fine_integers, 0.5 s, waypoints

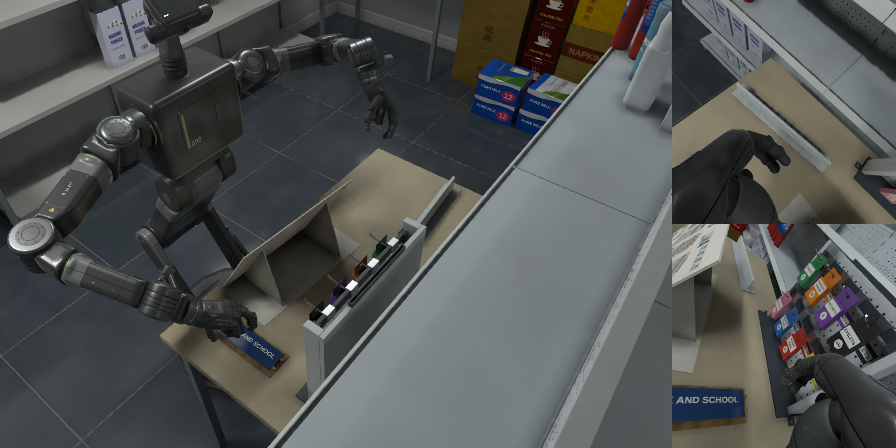R 477 -339 205, 9 7 -99, 54 83 10, 73, tips 15 3 125, 24 91 126, 7 91 126, -10 41 66, -21 39 60. L 419 333 372, 26 -68 -69, -42 -72 55, 63, tips 15 -7 124, 24 -86 126, 6 -85 125, -10 -40 66, -21 -39 60. Base. Camera 1098 -740 1279, -43 55 -71, 79 61 0
47687,-33943,20537,8740,29472,1372,7293,1502,285,12474,2369,9079,12564,655,9076,12554,-978,4051,6612,-2108,3879,5959,41856,33328,37215,23575,-4056,5277,6316,1517,-738,12449,2411,-8564,12559,596,-8546,12493,-989,-3988,6614,-2111,-3864,5997,0,0,0

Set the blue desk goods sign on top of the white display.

47275,-26617,5514,64,31429,220,7320,1504,353,12472,2366,9097,12563,651,9094,12556,-981,4057,6613,-2082,3872,5962,41913,33402,37175,23572,-4058,5278,6338,1523,-747,12451,2414,-8560,12562,593,-8545,12492,-995,-3980,6611,-2085,-3862,5997,2,-3,0
